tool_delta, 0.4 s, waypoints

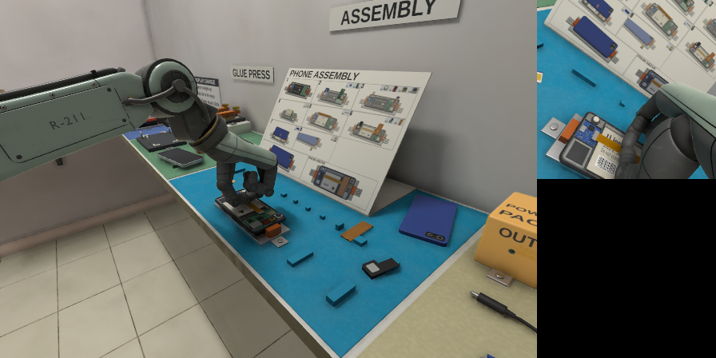R -49 272 467, 0 100 0, 85 0 53, 0, tips 22 48 128, 26 61 130, 8 54 76, -14 52 67. Camera 301, -2 43 90, 100 4 0

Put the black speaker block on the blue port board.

R481506489500500488507t500487502i498517501m500499510r500497509
